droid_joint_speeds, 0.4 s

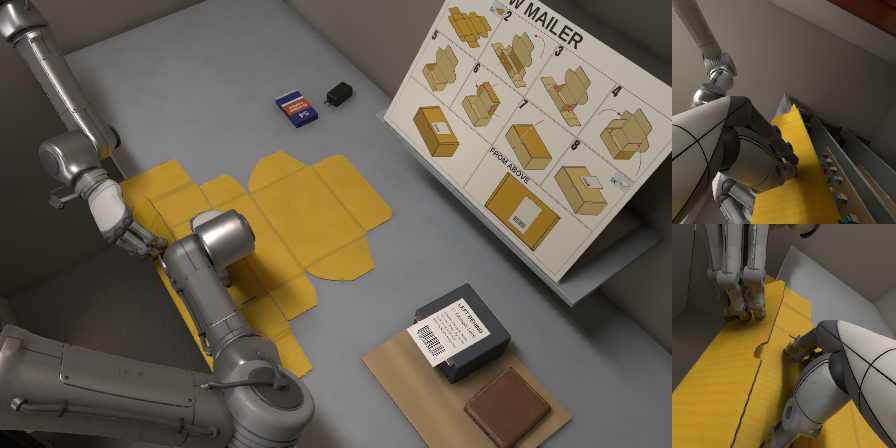R joints 46 39 -85 111 45 -36 8, 455 2 806, -4 4 -100, 17 98 3, 104, tips 9 -10 133, 25 113 135, 6 115 135, -11 114 131. L joints 53 54 -110 108 -109 -21 126, 366 61 837, 44 -44 -78, 24 90 -37, 0, tips 18 -44 134, 24 -55 136, 6 -54 135, -11 -54 131. Torso joints 823. Base. Camera 312 -652 1772, 32 49 -81, 82 -57 -2

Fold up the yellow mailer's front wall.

[0.00, 0.00, 0.00, 0.00, 0.00, 0.00, 0.00, 0.00, 0.000, 0.000, 0.000, 0.000, 0.000, 0.000, 0.001, -0.005, 0.001, 0.000, 0.000, 0.000, 0.06, -0.03, -0.05, -0.04, -0.04, -0.02, 0.13, 1.00, 0.000, 0.000, 0.000, 0.000, 0.000, 0.000, 0.000, 0.000, 0.000, 0.000, 0.000, 0.000, 0.000, 0.000, 0.000, 0.000]
